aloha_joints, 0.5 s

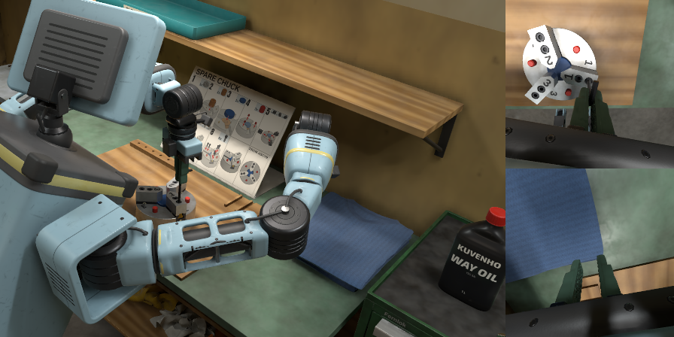R joints 131 42 -83 73 -87 106 -58, 600 -321 162, 0 -1 -100, -100 0 0, 22. L joints 145 2 -90 90 113 -90 76, 424 -73 182, 3 -1 -100, -20 -98 0, 6. Torso joints 355. Base. Camera -377 -901 893, 69 52 -50, 65 -75 11
[2.536, 0.036, -1.578, 1.564, 1.966, -1.573, 1.325, 0.05, 2.285, 0.735, -1.447, 1.282, -1.514, 1.846, -1.012, 0.20, 0.355, 0.000, 0.000, 0.000]

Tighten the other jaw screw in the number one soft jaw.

[2.443, 0.041, -1.481, 1.566, 1.899, -1.637, 0.415, 0.00, 2.285, 0.735, -1.447, 1.283, -1.514, 1.846, -1.013, 0.20, 0.355, 0.000, 0.000, 0.000]
